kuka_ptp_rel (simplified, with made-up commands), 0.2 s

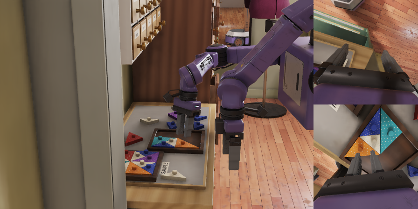R joints 83 30 92 100 -71 -99 -120, 498 -36 68, 12 10 -99, 66 -75 0, 28. L joints 168 17 -6 129 -13 -46 21, 390 310 124, 0 0 -100, 0 100 0, 94. Torso joints 709. Base. Camera 612 1492 666, -1 -95 -31, -100 2 -2

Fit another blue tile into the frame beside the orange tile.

R: PTP_REL {A1 0.47, A2 8.92, A3 -0.67, A4 6.26, A5 1.92, A6 -0.62, A7 -2.36}
L: PTP_REL {A1 -0.02, A2 0.05, A3 -0.07, A4 0.01, A5 -0.06, A6 0.06, A7 -0.06}
